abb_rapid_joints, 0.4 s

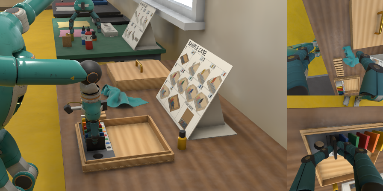R joints 72 91 -58 97 105 -77 -79, 470 -392 75, 0 19 -98, -21 96 19, 8, tips 0 -13 145, 12 12 147, -12 12 147. L joints 111 97 -63 121 -62 102 55, 365 298 277, 1 0 -100, 100 0 1, 110, tips 0 64 146, 12 -63 146, -12 -63 146. Torso joints 438. Base. Camera 610 -1466 638, 1 93 -36, 100 -1 0
T_ROB_R: MoveAbsJ [72.1,90.7,-58.1,97.0,105.2,-77.2,-79.2], vmax, fine, tool0;
T_ROB_R: g_MoveTo 8.4;
T_ROB_R: Set_thumb [0.0,-13.5,144.9];
T_ROB_R: Set_index [11.5,11.8,146.7];
T_ROB_R: Set_middle [-11.5,12.3,146.5];
T_ROB_L: MoveAbsJ [111.5,96.6,-62.7,121.4,-61.9,102.0,54.8], vmax, fine, tool0;
T_ROB_L: g_MoveTo 109.8;
T_ROB_L: Set_thumb [0.0,64.4,145.5];
T_ROB_L: Set_index [11.5,-62.5,146.4];
T_ROB_L: Set_middle [-11.5,-62.5,146.4];
Set_torso [438.1];
Set_base [0.0,0.0,0.0];

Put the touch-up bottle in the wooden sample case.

T_ROB_R: MoveAbsJ [77.3,89.9,-55.6,94.7,105.9,-84.7,-77.4], vmax, fine, tool0;
T_ROB_R: g_MoveTo 25.8;
T_ROB_R: Set_thumb [0.0,-25.1,144.9];
T_ROB_R: Set_index [11.5,24.9,146.8];
T_ROB_R: Set_middle [-11.5,24.3,146.5];
T_ROB_L: MoveAbsJ [111.4,96.5,-62.7,121.3,-62.0,102.0,54.7], vmax, fine, tool0;
T_ROB_L: g_MoveTo 110.1;
T_ROB_L: Set_thumb [0.0,64.5,145.4];
T_ROB_L: Set_index [11.5,-62.9,146.3];
T_ROB_L: Set_middle [-11.5,-62.9,146.3];
